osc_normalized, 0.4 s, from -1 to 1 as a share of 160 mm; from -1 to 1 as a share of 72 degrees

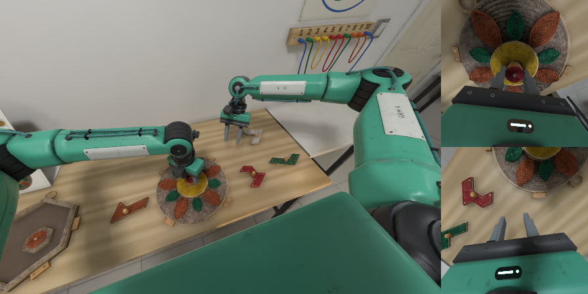R 520 -213 898, -28 21 -94, 59 81 0, 40. L 420 -12 858, 0 0 -100, -71 -70 0, 38. Base. Camera 129 -27 1343, 62 -22 -75, -33 -94 0

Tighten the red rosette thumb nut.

[0.000, 0.000, 0.000, 0.000, 0.000, 0.000, 0.28, 0.000, -0.001, 0.000, 0.006, -0.003, -0.012, 0.64, 0.000, 0.000, 0.000]
